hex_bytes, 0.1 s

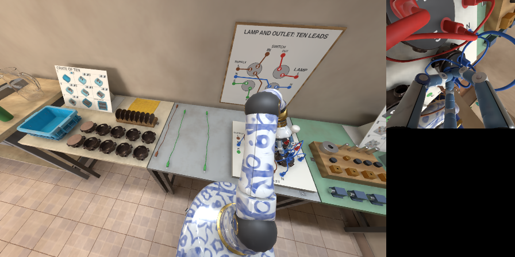R 489 621 339, 31 78 -55, 25 -62 -74, 3, tips 0 -4 142, 11 4 145, -11 4 145. Base. Head 12 52. Camera 716, 0 78 62, 100 0 0

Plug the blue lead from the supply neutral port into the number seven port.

7FC7E6820800800800F13800800800800800800800800800800800800800800
